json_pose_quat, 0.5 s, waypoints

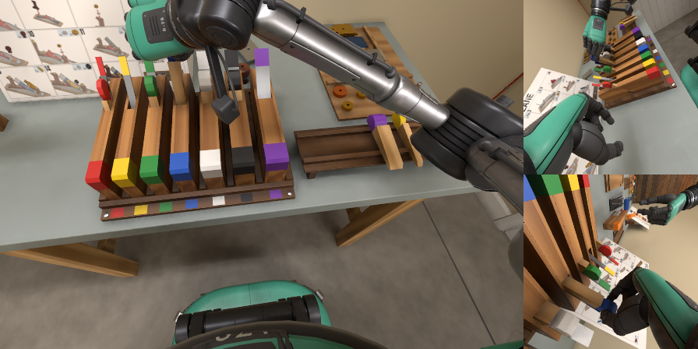R 557 83 947, 77 0 -63, 0 100 0, 4, tips 16 33 124, 16 60 125, 6 45 63, -10 43 56, -22 42 50. L 469 397 970, 1 0 -100, -33 94 0, 18, tips 15 -24 125, 15 -70 126, 7 -43 74, -10 -40 66, -21 -39 60. Base. Camera 167 -11 1195, 47 -9 -88, -14 -99 3
{"right": {"position": [0.557, 0.083, 0.947], "rotation": [0.428, 0.002, 0.904, 0.000], "gripper": 0.004, "thumb": [0.016, 0.033, 0.124], "index": [0.016, 0.060, 0.125], "middle": [0.006, 0.045, 0.063], "ring": [-0.010, 0.043, 0.056], "little": [-0.022, 0.042, 0.050]}, "left": {"position": [0.469, 0.397, 0.970], "rotation": [0.003, -0.170, 0.985, -0.002], "gripper": 0.018, "thumb": [0.015, -0.024, 0.125], "index": [0.015, -0.070, 0.126], "middle": [0.007, -0.043, 0.074], "ring": [-0.010, -0.040, 0.066], "little": [-0.021, -0.039, 0.060]}, "base": [0.000, 0.000, 0.000]}

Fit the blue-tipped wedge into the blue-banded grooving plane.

{"right": {"position": [0.534, 0.085, 0.918], "rotation": [0.423, -0.008, 0.906, -0.001], "gripper": 0.000, "thumb": [0.019, 0.058, 0.113], "index": [0.021, 0.033, 0.113], "little": [-0.021, 0.041, 0.051]}, "left": {"thumb": [0.015, -0.023, 0.125], "middle": [0.007, -0.044, 0.073], "ring": [-0.010, -0.041, 0.066]}}
